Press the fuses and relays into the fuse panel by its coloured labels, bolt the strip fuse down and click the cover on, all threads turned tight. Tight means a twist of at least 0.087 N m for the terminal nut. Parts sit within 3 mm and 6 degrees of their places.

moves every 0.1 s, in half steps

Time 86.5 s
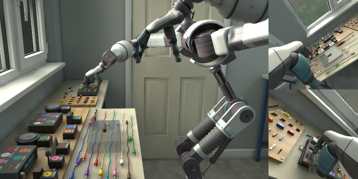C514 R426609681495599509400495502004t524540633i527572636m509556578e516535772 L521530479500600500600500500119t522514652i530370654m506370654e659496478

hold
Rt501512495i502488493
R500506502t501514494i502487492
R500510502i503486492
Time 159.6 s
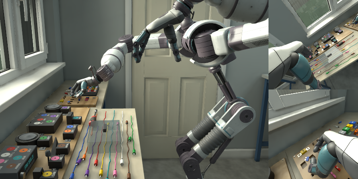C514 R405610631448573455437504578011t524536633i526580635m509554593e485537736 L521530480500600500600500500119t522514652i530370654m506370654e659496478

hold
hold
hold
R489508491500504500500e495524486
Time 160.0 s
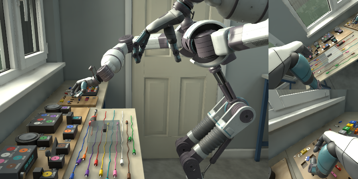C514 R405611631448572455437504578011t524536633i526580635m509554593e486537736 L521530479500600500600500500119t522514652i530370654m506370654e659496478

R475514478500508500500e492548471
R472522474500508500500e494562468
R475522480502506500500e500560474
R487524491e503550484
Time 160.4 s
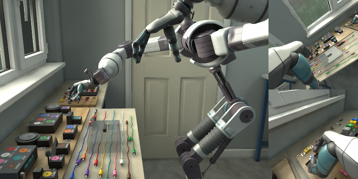C514 R400615626446573458441504581011t524536633i526580635m509554593e484549730 L521530479501600500600499500119t522514652i530370654m506370654e659496478

R496518498500502502500e506536494
R500512502
hold
hold
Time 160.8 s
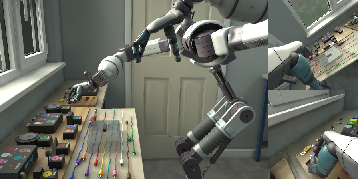C514 R399617626445573458442503581011t524536633i526580635m509554593e485553729 L521530480500600500600500500119t522514652i530370654m506370654e659496478

hold
Rt500501501i500499501
Rt500504501i500496501
hold
Rt499504500i500495500
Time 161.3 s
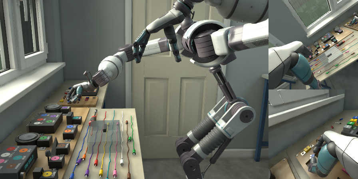C514 R399617626445573458442503581007t525539634i526577635m509554593e485553729 L521530480500600500600500500119t522514652i530370654m506370654e659496478

Rt500503500i501495500
Ri501495500
Rt499499500i500498500
Rt499500499i500498499
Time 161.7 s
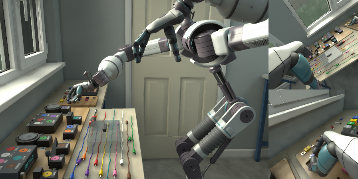C514 R399617626445573458442503581004t525540634i527574636m509554593e485553729 L521530480500600500600500500119t522514652i530370654m506370654e659496478

Rt500503498i501497498m500500496
hold
R502504498t500505498i501496498
R502498498m500500496e502508502
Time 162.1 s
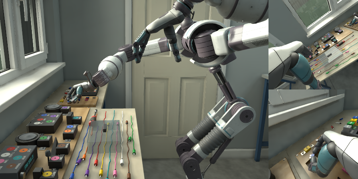C514 R399617626445573458442503581004t525540633i527573635m509555589e485553729 L521530479500600500600500500119t522514652i530370654m506370654e659496478

R500492498i500495498m500500496e506514504
R500484500t500504499i500496499m500500496e508514506
R500478502t500503499i500497499m500500496e506510504
R500486502t500502499
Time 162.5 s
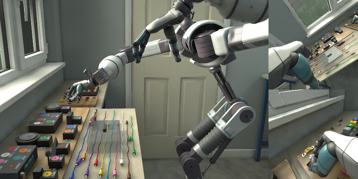C514 R400614626445573458442503581004t525540633i527573636m509555584e486556730 L521530479500600500600500500119t522514652i530370654m506370654e659496478

Rm500500499
Rm500500501
hold
R500498498
R502482498502498498500
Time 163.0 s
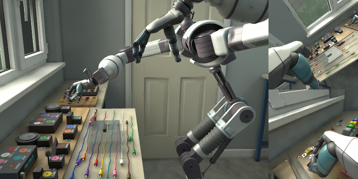C514 R399613626446573458442503581004t525539633i527573636m509555584e487556730 L521530479500600500600500500119t522514652i530370654m506370654e659496478

R506466498506494492500
R514466497523480477500
R524478493540466464500e479426491
R529486490549460457500e472418474
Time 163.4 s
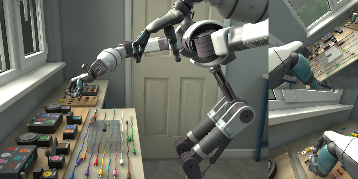C514 R404608625467589468429499570004t525539633i527573636m509555584e484546730 L521530480500600500600500500119t522514652i530370654m506370654e659496478

R531490488553460457500e470424462
R531492486555460459500t500503499i501497498e467432444
R531492486556460461500t500504499i501496498m500500499e468440432
R533494484560460466500m500500498e469446420
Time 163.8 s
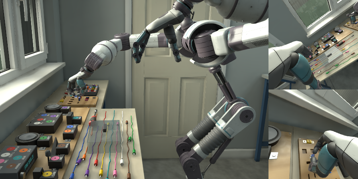C514 R413607624499600503411498545004t525539634i527573636m509555584e478532719 L521530479501600500600499500119t522514652i530370654m506370654e659496478

R533496482564460472500t500505498m500501497e470448408
R535496480565462480500m500501497e474452404
R537496482567462486500m500501497e478456398
R539498480566462494500e484460401
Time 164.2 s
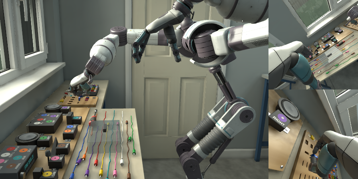C514 R421605623504586551401496516005t525539634i527573636m509556580e472521699 L521530479501600500600499500119t522514652i530370654m506370654e659496478

R537504482564464500500e488470399
R527516488546476503500e493490423
R512526493524488501500e497506456
R504520500508496500500t500503499i500497498
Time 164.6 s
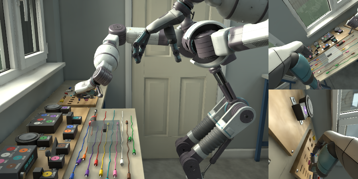C514 R425608621493568573400492498005t525539634i527573636m509556579e471518684 L521530479500600500600500500119t522514652i530370654m506370654e659496478

Rt500502499m500499502
Rm500499504
R500500498m500499504
Ri500498499m500500503
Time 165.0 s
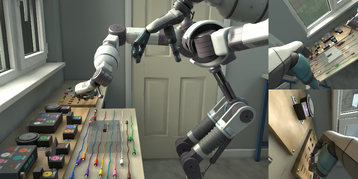C514 R425608622493568573400492498004t524539634i527573635m509555583e471519683 L521530480500600500600500500119t522514652i530370654m506370654e659496478

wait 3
R500500500m500499501
hold
hold
R500510502504500500500
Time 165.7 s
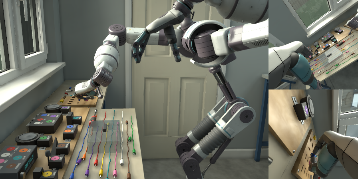C514 R425609621493569573400492499004t524539634i527573635m509554585e471519683 L521530479500600500600500500119t522514652i530370654m506370654e659496478

R500518506508500500500
R498520506
R498518502
R500516502
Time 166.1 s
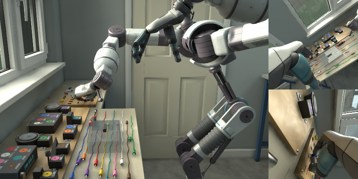C514 R425612623493566575400492498004t524539634i527573635m509554585e470522681 L521530479500600500600500500119t522514652i530370654m506370654e659496478

R502514500
hold
hold
R500500500502500500500
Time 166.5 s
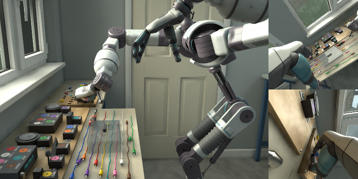C514 R425614623493566575400492498004t524539634i527573635m509554585e470523681 L521530479500600500600500500119t522514652i530370654m506370654e659496478

hold
hold
R500502498
R500504498
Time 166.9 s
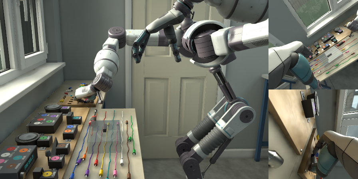C514 R425614622493565575400492498004t524539634i527573635m509554585e470523681 L521530479500600500600500500119t522514652i530370654m506370654e659496478

R500504498t501503499m500501499
R500504498
hold
Ri500497499
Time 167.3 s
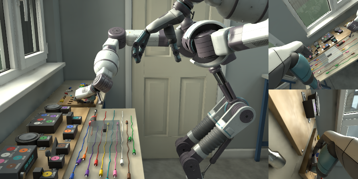C514 R425615622493565575400492498004t524540633i527573635m509555584e470524680 L521530480500600500600500500119t522514652i530370654m506370654e659496478

Rt501504499m500500499
Ri501496498m500500498
hold
Rt500501499i500499499m500500501
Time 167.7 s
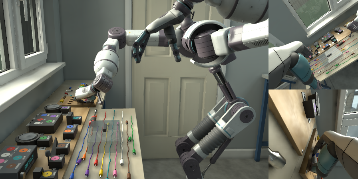C514 R425615622493565575400492498004t524540634i527573636m509555582e470524680 L521530479500600500600500500119t522514652i530370654m506370654e659496478

Rt500499500i500501500
hold
Rt501498500i500501500
Ri500502500
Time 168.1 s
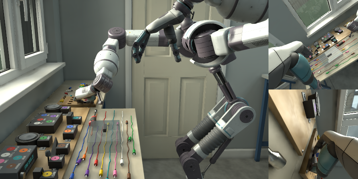C514 R425615622493565575400492498005t524539633i527574635m509555584e470524680 L521530479500600500600500500119t522514652i530370654m506370654e659496478

Rt500495500i499504500
Rt500493500i499505500
Rt500493501
Rt501495501
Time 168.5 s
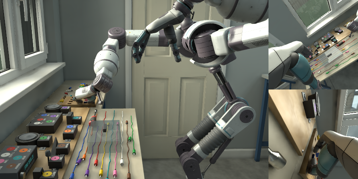C514 R425615622493565575400492498014t523533633i526579635m509555584e470524680 L521530479500600500600500500119t522514652i530370654m506370654e659496478

hold
R500498498
R500494494
R501482490e500484494
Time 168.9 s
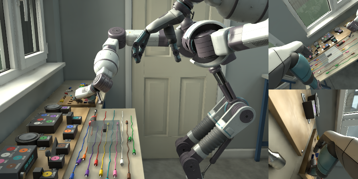C514 R425614621493565575400492498016t524531634i526580635m509555584e470524680 L521530480500600500600500500119t522514652i530370654m506370654e659496478

R501470490494500500500t500502500i500501500m500499503e500478500
R500468494478500501500t500504500m500499506e502478540
R500474504460500500500t500504500m500500507e507488589
R499480512446500499500m500500505e513496619
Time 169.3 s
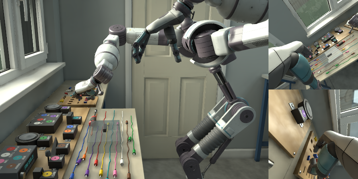C514 R425608620493579561400492500012t525535634i526581636m509554590e471520688 L521530479500600500600500500119t522514652i530370654m506370654e659496478

R497486518440500498500m500500503e520508631
R499494518438498498500m500500502e528522634
R499492516440498498500e536526632
R501496514450500497500e535530608
